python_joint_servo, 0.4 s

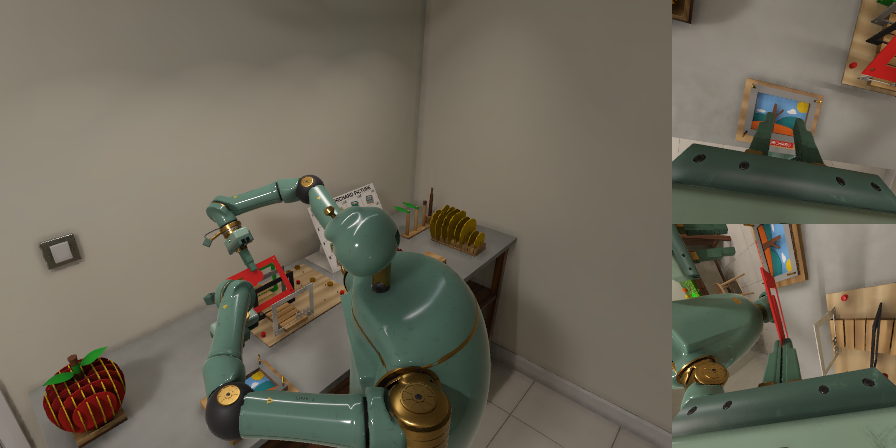R joints -23 124 14 80 -71 127 -82, 397 -418 285, -41 51 -76, 43 -63 -65, 0. L joints 98 -7 -83 85 109 -98 69, 438 -167 199, 16 -27 -95, -80 -59 3, 28. Torso joints 286. Base. Camera 258 685 952, -10 -89 -44, -99 13 -2
right.servo_j([-0.394, 2.161, 0.248, 1.400, -1.245, 2.219, -1.426])
right.gripper.move(0.000)
left.servo_j([1.717, -0.119, -1.447, 1.491, 1.896, -1.718, 1.206])
left.gripper.move(0.028)
torso.move(0.286)
base.move(0.000, 0.000, 0.000)

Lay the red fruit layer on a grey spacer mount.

right.servo_j([-0.522, 2.139, 0.380, 1.564, -0.983, 2.117, -1.214])
left.servo_j([1.790, -0.128, -1.373, 1.659, 1.760, -1.629, 1.367])
torso.move(0.284)
